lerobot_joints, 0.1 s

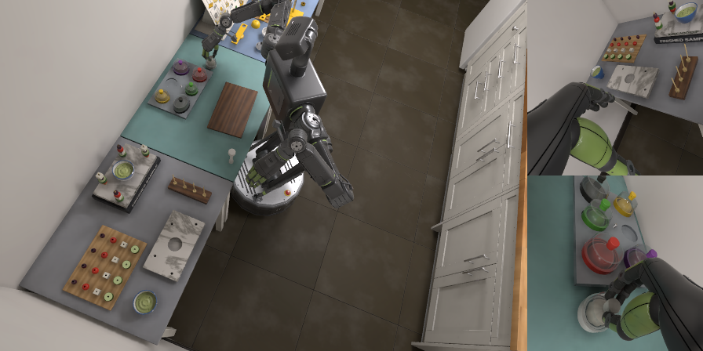R joints 93 121 -117 111 108 -36 -45, 249 -504 65, 1 1 -100, 95 32 1, 13, tips 14 31 124, 24 59 124, 5 59 124, -10 43 55, -22 41 50. L joints 109 93 -57 133 -84 105 -131, 289 370 386, 0 -1 -100, -98 -19 0, 96, tips 15 12 123, 21 -106 124, 4 -106 125, -13 -107 122, -28 -104 102. Torso joints 431. Base. Camera 605 850 1593, -24 -35 -91, -94 32 12
{"right_j1.pos": 93.0, "right_j2.pos": 121.0, "right_j3.pos": -117.4, "right_j4.pos": 110.5, "right_j5.pos": 107.5, "right_j6.pos": -36.4, "right_j7.pos": -45.0, "right_grip.pos": 14, "right_thumb_x.pos": 14.5, "right_thumb_y.pos": 31.1, "right_thumb_z.pos": 123.9, "right_index_x.pos": 23.8, "right_index_y.pos": 59.2, "right_index_z.pos": 124.4, "right_middle_x.pos": 5.5, "right_middle_y.pos": 59.4, "right_middle_z.pos": 124.0, "right_ring_x.pos": -10.1, "right_ring_y.pos": 42.6, "right_ring_z.pos": 55.5, "right_little_x.pos": -21.9, "right_little_y.pos": 41.4, "right_little_z.pos": 50.5, "left_j1.pos": 108.8, "left_j2.pos": 93.0, "left_j3.pos": -57.1, "left_j4.pos": 132.7, "left_j5.pos": -83.7, "left_j6.pos": 104.7, "left_j7.pos": -130.8, "left_grip.pos": 100, "left_thumb_x.pos": 15.0, "left_thumb_y.pos": 12.0, "left_thumb_z.pos": 123.1, "left_index_x.pos": 21.1, "left_index_y.pos": -105.7, "left_index_z.pos": 124.2, "left_middle_x.pos": 4.0, "left_middle_y.pos": -106.2, "left_middle_z.pos": 125.3, "left_ring_x.pos": -12.6, "left_ring_y.pos": -106.9, "left_ring_z.pos": 121.5, "left_little_x.pos": -28.2, "left_little_y.pos": -104.4, "left_little_z.pos": 102.2, "t1.pos": 430.8, "forward.pos": 0.0, "left.pos": 0.0, "turn_left.pos": 0.0}

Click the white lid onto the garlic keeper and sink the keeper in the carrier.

{"right_j1.pos": 94.1, "right_j2.pos": 121.9, "right_j3.pos": -116.1, "right_j4.pos": 111.4, "right_j5.pos": 106.1, "right_j6.pos": -39.0, "right_j7.pos": -43.1, "right_grip.pos": 0, "right_thumb_x.pos": 16.7, "right_thumb_y.pos": 51.8, "right_thumb_z.pos": 117.2, "right_index_x.pos": 22.2, "right_index_y.pos": 50.1, "right_index_z.pos": 121.3, "right_middle_x.pos": 5.5, "right_middle_y.pos": 51.5, "right_middle_z.pos": 121.3, "right_ring_x.pos": -10.5, "right_ring_y.pos": 42.1, "right_ring_z.pos": 55.7, "right_little_x.pos": -21.5, "right_little_y.pos": 41.5, "right_little_z.pos": 50.4, "left_j1.pos": 108.7, "left_j2.pos": 93.1, "left_j3.pos": -57.2, "left_j4.pos": 132.9, "left_j5.pos": -83.8, "left_j6.pos": 104.5, "left_j7.pos": -130.7, "left_grip.pos": 100, "left_thumb_x.pos": 15.0, "left_thumb_y.pos": 12.0, "left_thumb_z.pos": 123.1, "left_index_x.pos": 21.1, "left_index_y.pos": -105.6, "left_index_z.pos": 124.2, "left_middle_x.pos": 3.9, "left_middle_y.pos": -106.2, "left_middle_z.pos": 125.3, "left_ring_x.pos": -12.6, "left_ring_y.pos": -106.9, "left_ring_z.pos": 121.5, "left_little_x.pos": -28.2, "left_little_y.pos": -104.4, "left_little_z.pos": 102.2, "t1.pos": 431.9, "forward.pos": 0.1, "left.pos": 0.1, "turn_left.pos": 0.0}
